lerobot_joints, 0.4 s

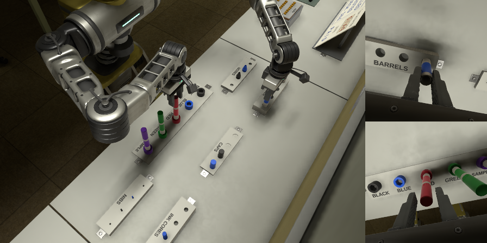R joints 96 20 -99 123 -89 81 -77, 294 -22 141, 0 1 -100, -1 -100 -1, 33. L joints 91 37 -105 75 -85 76 -143, 534 229 90, 0 0 -100, -1 -100 0, 18. Torso joints 362. Base. Camera 667 -479 906, -33 43 -84, 80 60 0
{"right_j1.pos": 96.3, "right_j2.pos": 20.0, "right_j3.pos": -99.1, "right_j4.pos": 123.0, "right_j5.pos": -88.8, "right_j6.pos": 80.7, "right_j7.pos": -77.3, "right_grip.pos": 30, "left_j1.pos": 91.0, "left_j2.pos": 36.6, "left_j3.pos": -105.0, "left_j4.pos": 75.0, "left_j5.pos": -85.5, "left_j6.pos": 76.4, "left_j7.pos": -143.1, "left_grip.pos": 17, "t1.pos": 362.4, "forward.pos": 0.0, "left.pos": 0.0, "turn_left.pos": 0.0}

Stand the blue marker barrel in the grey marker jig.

{"right_j1.pos": 98.6, "right_j2.pos": 20.7, "right_j3.pos": -96.1, "right_j4.pos": 123.1, "right_j5.pos": -85.0, "right_j6.pos": 82.7, "right_j7.pos": -77.9, "right_grip.pos": 30, "left_j1.pos": 93.6, "left_j2.pos": 37.4, "left_j3.pos": -104.0, "left_j4.pos": 76.4, "left_j5.pos": -84.4, "left_j6.pos": 79.4, "left_j7.pos": -142.7, "left_grip.pos": 14, "t1.pos": 362.7, "forward.pos": 0.0, "left.pos": 0.0, "turn_left.pos": 0.0}
